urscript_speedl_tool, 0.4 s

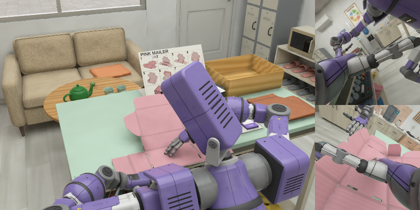R 142 857 1103, 15 99 -4, -96 14 -23, 96, tips 122 1 31, 26 141 99, 2 156 98, -20 144 98. L -38 885 869, 35 93 15, -85 38 -37, 96, tips 122 -1 31, 27 -142 99, 5 -151 104, -17 -144 99. Base. Camera 1679, 0 48 88, 100 1 0

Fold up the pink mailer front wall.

speedl(in_tool([0.000, 0.000, 0.000, 0.00, 0.00, 0.00]), a=5) # right
rq_move(0) # right
set_thumb([0.000, 0.000, 0.000]) # right
set_index([0.006, -0.002, 0.002]) # right
set_middle([0.016, 0.004, -0.001]) # right
set_ring([0.018, 0.003, -0.001]) # right
speedl(in_tool([-0.133, -0.027, -0.052, -0.09, 0.00, 0.00]), a=5) # left
rq_move(0) # left
set_thumb([0.000, 0.000, 0.000]) # left
set_index([0.000, 0.000, 0.000]) # left
set_middle([0.000, 0.000, 0.000]) # left
set_ring([-0.008, -0.003, -0.004]) # left
set_base([0.000, 0.000, 0.000])
